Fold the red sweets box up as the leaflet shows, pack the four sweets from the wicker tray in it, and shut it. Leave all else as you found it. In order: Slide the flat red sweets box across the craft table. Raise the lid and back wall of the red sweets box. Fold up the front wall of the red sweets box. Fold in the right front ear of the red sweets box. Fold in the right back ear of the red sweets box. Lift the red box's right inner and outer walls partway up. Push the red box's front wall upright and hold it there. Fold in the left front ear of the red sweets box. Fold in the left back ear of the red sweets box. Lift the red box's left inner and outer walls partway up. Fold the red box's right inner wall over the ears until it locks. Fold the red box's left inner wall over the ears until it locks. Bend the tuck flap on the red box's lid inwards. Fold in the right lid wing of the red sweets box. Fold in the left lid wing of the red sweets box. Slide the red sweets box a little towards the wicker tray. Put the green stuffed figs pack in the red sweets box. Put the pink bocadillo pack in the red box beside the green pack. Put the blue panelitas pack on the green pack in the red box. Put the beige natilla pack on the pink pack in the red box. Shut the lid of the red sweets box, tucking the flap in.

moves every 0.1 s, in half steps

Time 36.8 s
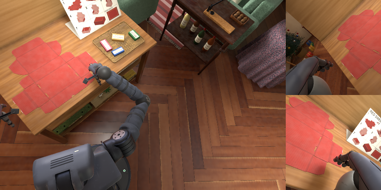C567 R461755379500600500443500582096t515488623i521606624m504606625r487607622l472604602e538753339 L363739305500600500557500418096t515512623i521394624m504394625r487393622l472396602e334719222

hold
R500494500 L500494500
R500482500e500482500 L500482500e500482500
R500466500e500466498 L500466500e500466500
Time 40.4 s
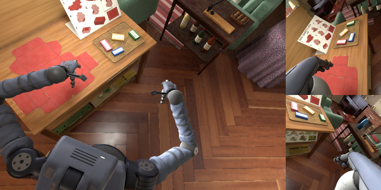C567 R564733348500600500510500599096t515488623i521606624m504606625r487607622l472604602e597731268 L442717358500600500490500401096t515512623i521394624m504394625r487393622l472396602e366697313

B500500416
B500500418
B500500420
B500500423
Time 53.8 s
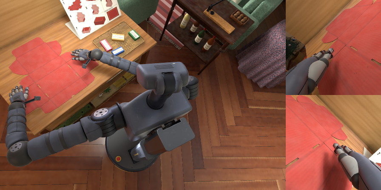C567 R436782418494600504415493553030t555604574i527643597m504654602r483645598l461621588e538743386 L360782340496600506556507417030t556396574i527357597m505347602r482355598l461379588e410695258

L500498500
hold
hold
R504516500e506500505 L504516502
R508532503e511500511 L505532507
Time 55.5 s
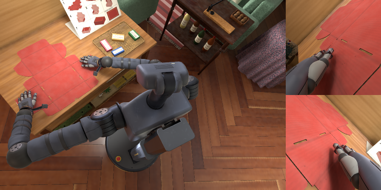C567 R453790411493600504413492549031t555604574i527644596m505655600r483645597l461621588e556744399 L369790334496600507548508413031t556396574i527356596m504345600r482355597l460379588e411694256

R571502477498494498500i500498502m500496505 L541502476498516500500
R573502477498492498500m500496504 L543502476498518498500m500503504
R571504477498492498500i499498502 L543502474498518498500
R571504477498492498500i499499501m500496504e566518499 L543502474498520498500m501503504
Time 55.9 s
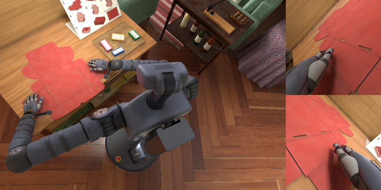C567 R468790406492600504411491544030t555604574i527643597m504654601r483645598l461621588e572747402 L378790328496600507537508408031t556396574i527356596m503345600r482355597l460379588e413690252

R571504477498492496500 L543502474498522498500m502502502
R571504477498492496500i499499502m500496505 L545504476498522498500
R571504475498492498500 L545504476498520498500m503502503
R571504477498492498500 L545504476498520498500m503504505
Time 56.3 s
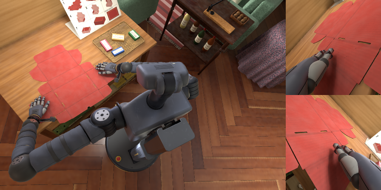C567 R483790401492600504408491539030t555604574i526643597m504654601r483645598l461621588e587750402 L387791323498600507524508403031t556396574i527356596m503345600r482355598l460379588e417691245

R567504479498492496500i500499501 L542502478498520498500m503504505
R558504480498492496500 L540502480498520500500m504503504
R546504483m501496505 L532504483498516500500i500501501
R533504487498496498500i501499501m501495505 L523504488498512498500m504503503
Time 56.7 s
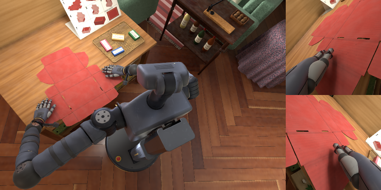C567 R494790397492600503407491535030t555604574i526643597m504654602r483645598l461621588e599749401 L394790319498600508513508401031t556396574i527356596m503345601r482355598l460379588e422692239

R519504494m501495505 Lm505504504
R508504499498498496500i501499500 L504504498i500501501m505505504
hold
Ri501500500 L502504500498502500500m504505505
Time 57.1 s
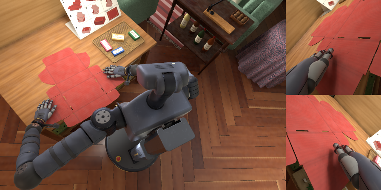C567 R495790396492600503406492534029t555604574i527643597m504654602r483645598l461621588e602749401 L395791319499600508511508401030t556396574i527356596m504346601r482355598l460379588e422692238

R500504500i500498502m501496505 Lm504504504
Ri500498502 Li499501501 B500500501
R502504502i500499501 L500504502m504504504 B500500503
R506504505m502495505 L501504506496504500500i499501501 B500500507
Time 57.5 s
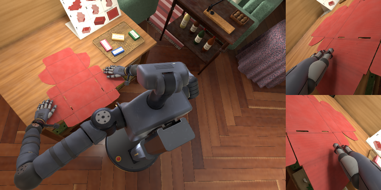C567 R495790396492600503406492534029t555604574i527643597m504654602r483645598l461621588e601749401 L395791319499600508512508401030t556396574i527356596m505346601r482355598l460379588e423692238

R508504505498502498500m502496504 L501504510m503503504 B500500512
R508504505i501500501m502496504 L501504512498504500500 B500500517
R510506505498502496500 L500504516498506500500 B500500519
R513504507498504496500l500499500 L502504522498506500500m500505506 B500500520
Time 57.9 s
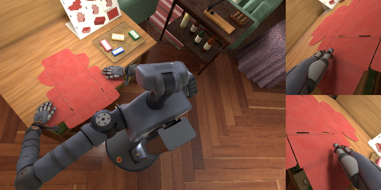C567 R493790395492600502406491532029t555604574i527643597m503653602r483645598l461621588e599748403 L395790315499600508513508401030t556396574i527357596m508346601r482355598l460379588e424692235

R517504510500506496500i499500500 L501504528498506500500m499505506 B500500519
R519506510500504496500i500501499m503497504 L501504530498506500500m498506507 B500500517
R519506510498504496500l499504495 L501504530498506500500i500501502 B500500514
R517504510498504496500i500501499m504496504 L501504528498506500500m497506506 B500500510
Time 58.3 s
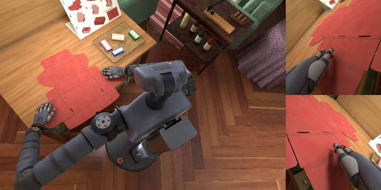C567 R493790395492600503405491531030t555604574i527644596m503654602r483645598l461619590e598748405 L395790314498600508514508401030t556396574i526357597m507347602r482355598l460379587e423693233

R513504509498504496500i499500500m504497503l499504495 L500504524i500501501l501500500 B500500505
R511504509498504496500 L498506522496504498500i501500500l501500500
R511504507m501496505 L500506520496504498500m498504504l500500499
R509504507500502498500i500500499m499495505 L498506516496504500500i500500499l499500500
